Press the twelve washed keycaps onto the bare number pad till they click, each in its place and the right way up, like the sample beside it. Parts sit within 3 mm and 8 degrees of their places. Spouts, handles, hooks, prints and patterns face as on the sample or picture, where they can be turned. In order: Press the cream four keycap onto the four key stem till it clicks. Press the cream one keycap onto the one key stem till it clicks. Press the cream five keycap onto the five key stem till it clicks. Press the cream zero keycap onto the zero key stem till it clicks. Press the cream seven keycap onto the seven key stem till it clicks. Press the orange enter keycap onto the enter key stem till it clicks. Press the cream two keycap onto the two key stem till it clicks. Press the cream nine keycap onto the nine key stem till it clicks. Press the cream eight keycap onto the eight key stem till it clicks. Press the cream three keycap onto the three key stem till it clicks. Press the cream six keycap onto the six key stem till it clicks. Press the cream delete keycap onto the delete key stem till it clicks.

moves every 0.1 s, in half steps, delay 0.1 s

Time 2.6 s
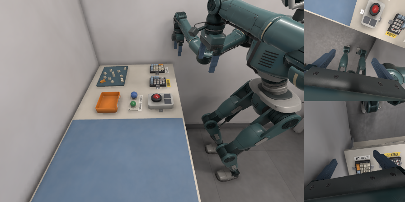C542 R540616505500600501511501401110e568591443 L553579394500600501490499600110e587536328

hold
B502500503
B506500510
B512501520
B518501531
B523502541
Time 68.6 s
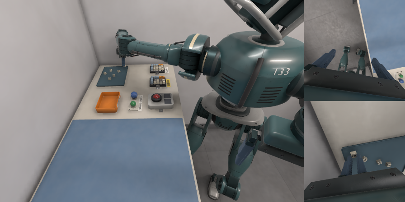C542 R442633502488599499508500400014e466571430 L556579281499600500413499550110e629536270

R594492425498438502500e474500434
R607500415498430500500e478500436
R613502411498426500500
R615502411498426500500
R615500413498426500500
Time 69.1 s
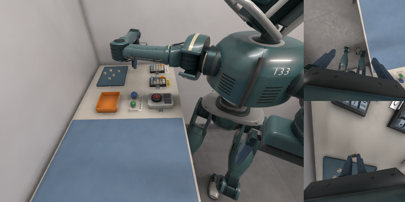C542 R469630482489599493562501422014e460570411 L556579281499600500413499550110e629536270

R617500413498424500500
R617502413498424500500
R615506417498428500500e496506478
R609508421498432500500
R582508439498446500500
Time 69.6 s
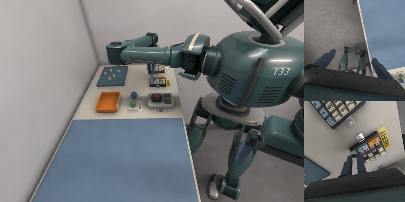C542 R496631462496599489595501470014e459570405 L556579281499600500413499550110e629536270

R554506460498464500500
R528504480498482498500
hold
hold
R500500500500500500500
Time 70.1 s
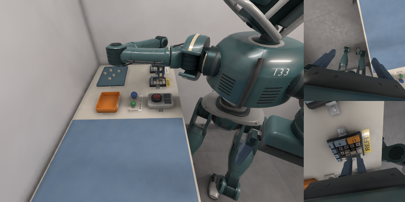C542 R508632453500599488600500498014e459570404 L556579281499600500413499550110e629537270

hold
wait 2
R500506502
R500510502500498500500
R500512502
R500512500
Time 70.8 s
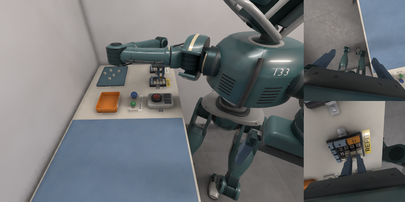C542 R508634453500599488600500499014e459570405 L556579281499600500413499550110e629537270

R500510500
R500506500
R500504500
R500502500500500500505
hold
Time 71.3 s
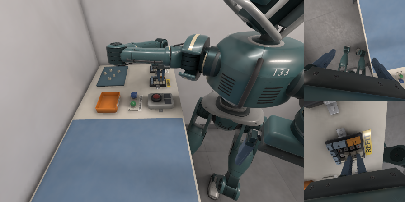C542 R508635453500599488600500499014e459570405 L556579281499600500413499550110e629537270

hold
hold
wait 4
R500496498
R498494498500500500497
R498494498
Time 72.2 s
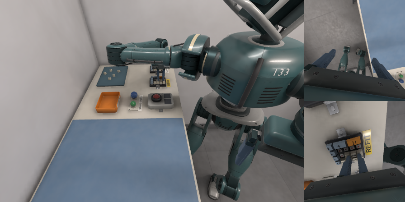C542 R508635453500599488600500499019e459570405 L556579281499600500413499550110e629537270

R500496496500500500484
hold
R500502498
R500508500
R500514500
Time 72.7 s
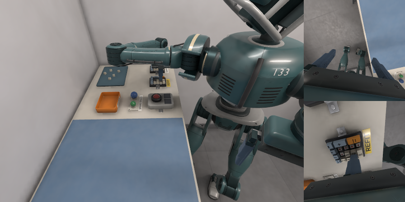C542 R508635452500599488600500499000e459570404 L556579281499600500413499550110e629537270

R500516500
R500518500
R498520500
hold
hold
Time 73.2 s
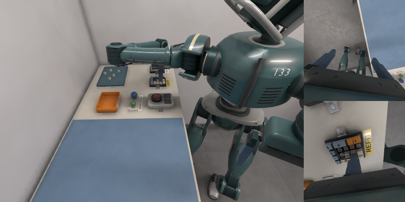C542 R508636452500599488600500499000e459569404 L556579281499600500413499550110e629537270

R498504500
R494494502500498500512
R476484510502492500500
R452480520506484500519
R420488536510476500500
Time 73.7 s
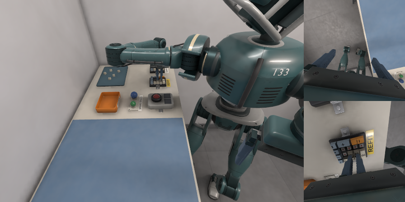C542 R505633454500599489600500503016e459569403 L556579281499600500413499550110e629537270

R394498547514470502500e498508456
R380502555516466504500
R376502555516464506500
R374502555516464506500
R374500555516464508500
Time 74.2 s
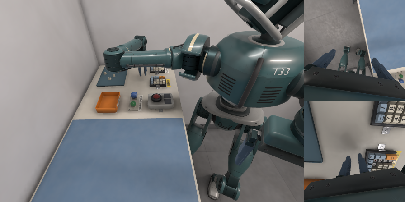C542 R473633467499600503594500534022e459571393 L556579281499600500413499550110e629536270

R372500551514464508500
R374498547514464510500
R376498545514464510500e502510522
R374498543514464512500e500510534
R374500543514464514500e504508540
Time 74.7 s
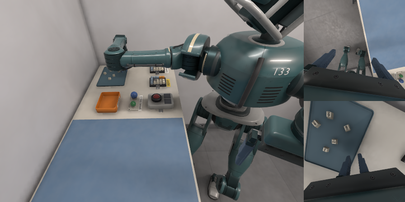C542 R443632478491599512580500561022e458572397 L556579281499600500413499550110e629536270

R378502541512466514500
R380510539512466514500
R386520537510468514500
R412522529508474512500
R442518522506482508500
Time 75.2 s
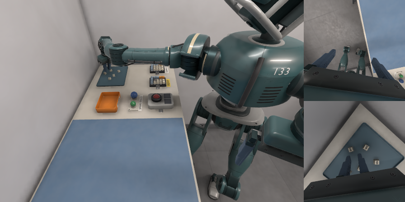C542 R411636487477596516556500583022e461574414 L555579281499600500413499550110e629536270

R472508512
R490502506
R500500502500500502500
hold
hold
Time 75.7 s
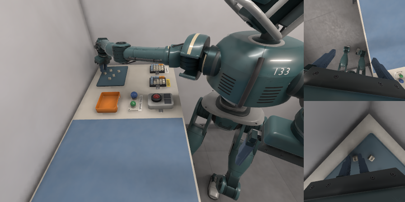C542 R407637489474595516553500585022e462574418 L556579281499600500413499550110e629536270

hold
R500508500
R500514500500498500500
R500516500
R500512500
R500508500
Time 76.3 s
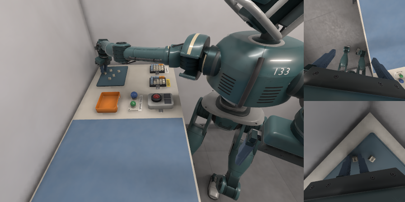C542 R407639489474595516552500585022e462574418 L556579281499600500413499550110e629536270

hold
hold
R498500500500500500490
hold
R500500500
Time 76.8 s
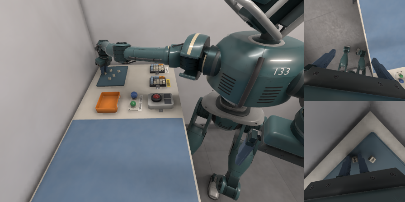C542 R407640489474595516552500585016e462574419 L556579281499600500413499550110e629536270

hold
hold
hold
R500478500
R504456500500502500500
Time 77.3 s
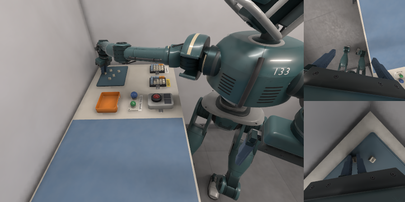C542 R407640489474595516552500585014e462574419 L556579281499600500413499550110e629536270

R522450494500516500500
R546460490500534500500
R574476480500558498500
R602492475500580496500e489512408
R616500469498592496500
